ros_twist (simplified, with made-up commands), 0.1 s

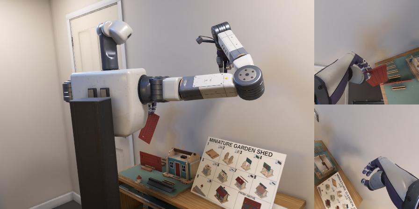R 363 -424 589, 0 0 -100, 100 0 0, 14, tips 15 32 124, 23 61 126, 6 61 125, -10 40 66, -21 39 59. L 571 61 363, -9 8 -99, -98 15 10, 0, tips 14 -39 124, 24 -53 125, 5 -54 125, -11 -43 57, -22 -42 52. Base. Camera -943 -630 668, 91 39 -15, 38 -92 -7

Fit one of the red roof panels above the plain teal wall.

right_twist: {linear: {x: 0.000, y: 0.000, z: 0.000}, angular: {x: 0.00, y: 0.00, z: 0.00}}
right_gripper: {position: 0.014}
right_thumb: {thumb_x: 0.000, thumb_y: 0.000, thumb_z: 0.000}
right_index: {index_x: 0.000, index_y: 0.000, index_z: 0.000}
right_middle: {middle_x: 0.000, middle_y: 0.000, middle_z: 0.000}
right_ring: {ring_x: 0.000, ring_y: 0.000, ring_z: 0.000}
right_little: {little_x: 0.000, little_y: 0.000, little_z: 0.000}
left_twist: {linear: {x: 0.026, y: -0.037, z: 0.017}, angular: {x: -0.62, y: 0.47, z: 0.68}}
left_gripper: {position: 0.000}
left_thumb: {thumb_x: 0.000, thumb_y: 0.000, thumb_z: 0.000}
left_index: {index_x: 0.000, index_y: 0.000, index_z: 0.000}
left_middle: {middle_x: 0.000, middle_y: 0.000, middle_z: 0.000}
left_ring: {ring_x: 0.000, ring_y: 0.000, ring_z: 0.000}
left_little: {little_x: 0.000, little_y: 0.000, little_z: 0.000}
cmd_vel: {linear: {x: 0.000, y: 0.000}, angular: {z: 0.00}}
